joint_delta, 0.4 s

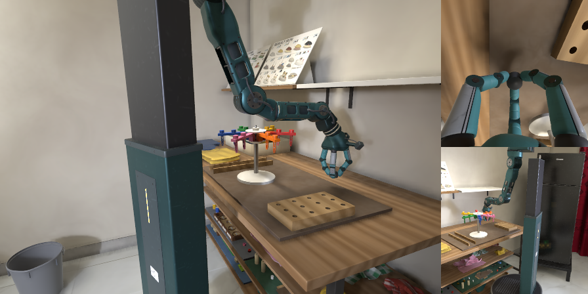R joints 26 14 72 -14 -47 -158, 470 -216 87, 0 -1 -100, -74 67 -1, 24, tips 0 -20 152, 18 10 152, -18 10 151. Torso joints 839. Base. Camera -446 -614 401, 65 73 -21, 74 -67 -3

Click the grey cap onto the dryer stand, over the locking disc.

R419414767520314462484t500516492i480488488m518489490 B500500500
